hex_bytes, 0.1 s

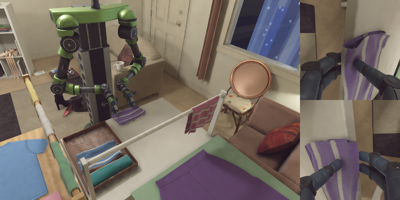R -215 1000 1131, 34 82 -46, -46 58 68, 25, tips 0 -21 145, 12 20 146, -12 20 146. L -92 997 1232, 42 71 -56, 44 -70 -56, 7, tips 0 14 145, 12 -11 147, -12 -10 147. Base. Camera 1004, 3 59 80, 100 -5 0

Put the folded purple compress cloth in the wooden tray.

8008067F98657F8808DD98008237EE8007F27EF8007E17EE800800800800800800F26800800800800800800800800800800800800
